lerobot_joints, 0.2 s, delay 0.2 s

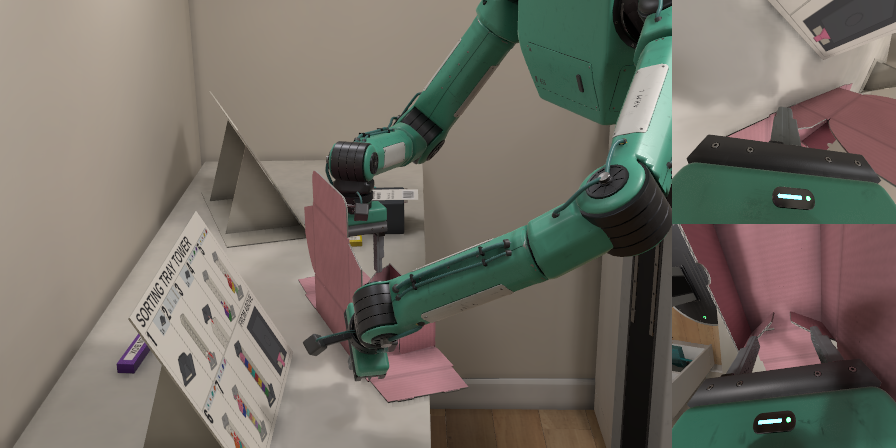R joints 27 24 -51 102 36 -100 -39, 486 -116 82, 0 -1 -100, 100 2 0, 76. L joints 51 42 -85 74 118 -47 -1, 582 179 47, -3 -70 -72, -8 -71 70, 0. Torso joints 810. Base. Camera 1017 1600 812, -26 -90 -34, -96 29 -3
{"right_j1.pos": 27.0, "right_j2.pos": 24.2, "right_j3.pos": -51.3, "right_j4.pos": 101.9, "right_j5.pos": 36.1, "right_j6.pos": -99.7, "right_j7.pos": -38.6, "right_grip.pos": 69, "left_j1.pos": 51.1, "left_j2.pos": 41.6, "left_j3.pos": -84.7, "left_j4.pos": 73.6, "left_j5.pos": 118.3, "left_j6.pos": -47.3, "left_j7.pos": -0.6, "left_grip.pos": 0, "t1.pos": 810.4, "forward.pos": 0.0, "left.pos": 0.0, "turn_left.pos": 0.0}

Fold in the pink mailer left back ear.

{"right_j1.pos": 26.8, "right_j2.pos": 24.2, "right_j3.pos": -51.4, "right_j4.pos": 101.2, "right_j5.pos": 36.3, "right_j6.pos": -99.4, "right_j7.pos": -38.9, "right_grip.pos": 70, "left_j1.pos": 53.4, "left_j2.pos": 44.9, "left_j3.pos": -96.7, "left_j4.pos": 88.0, "left_j5.pos": 102.7, "left_j6.pos": -26.8, "left_j7.pos": 23.4, "left_grip.pos": 0, "t1.pos": 808.3, "forward.pos": -0.1, "left.pos": 0.0, "turn_left.pos": 0.0}
